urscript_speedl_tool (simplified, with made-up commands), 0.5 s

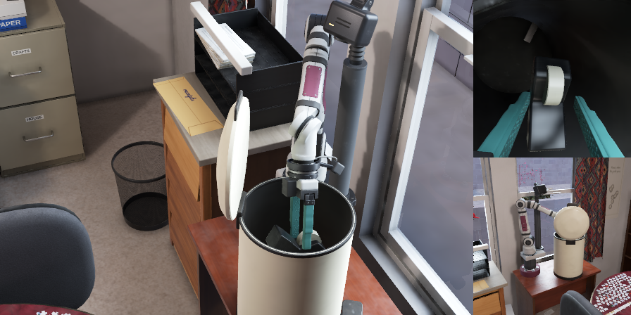R 152 1051 1070, -1 90 -43, 28 -41 -87, 61. Camera 1224, 1 61 79, 100 -1 0

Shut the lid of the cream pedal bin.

speedl(in_tool([-0.002, 0.009, -0.017, -0.02, 0.00, 0.04]), a=5)
rq_move(25)
